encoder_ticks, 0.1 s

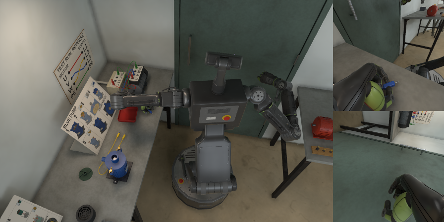R joints -42 40 52 131 89 -48 -101, 360 -422 966, 82 -31 -47, 35 94 0, 8, tips 17 31 106, 18 64 108, 7 43 74, -10 41 66, -22 39 59. L joints 43 93 -87 97 145 -55 -76, 229 393 796, -40 -29 -87, -62 79 2, 0, tips 18 -37 105, 19 -60 107, 6 -43 64, -10 -41 58, -21 -41 53. Torso joints 407. Base. Camera -849 276 2220, 61 0 -80, -4 -100 -3
1570,2500,2635,3535,3064,1506,893,8,17,31,106,18,64,108,7,43,74,-10,41,66,-22,39,59,2537,3111,1059,3150,3700,1420,1185,0,18,-37,105,19,-60,107,6,-43,64,-10,-41,58,-21,-41,53,407,0,0,2048

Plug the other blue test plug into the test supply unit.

1569,2500,2635,3535,3064,1506,893,8,17,31,106,17,63,108,7,43,73,-10,41,65,-21,39,60,2537,3113,1059,3155,3698,1421,1188,0,20,-53,95,22,-43,97,6,-44,63,-10,-42,57,-21,-42,51,406,0,0,2048
